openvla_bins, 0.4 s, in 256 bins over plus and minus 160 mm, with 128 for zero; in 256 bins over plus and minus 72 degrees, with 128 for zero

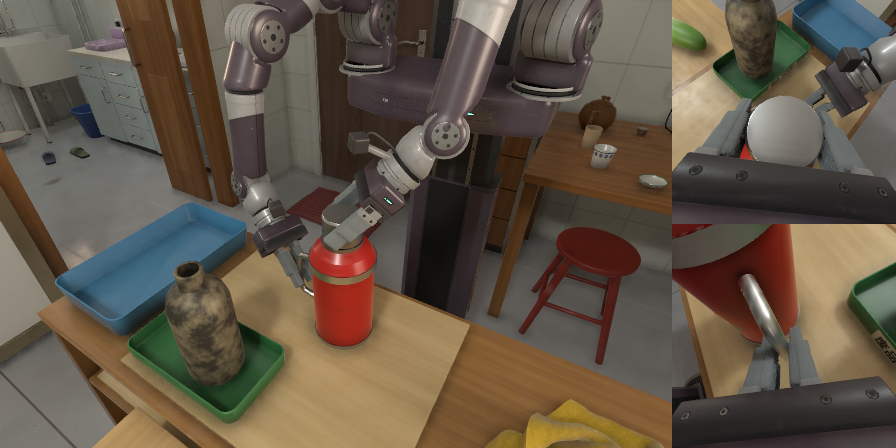R -66 107 778, 48 87 -10, -78 38 -50, 15. L -3 3 644, -71 59 37, -5 -57 82, 69. Base. Camera 627, -2 -82 -57

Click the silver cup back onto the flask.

128 128 128 128 128 128 0 129 133 131 128 128 128 159 128 128 128
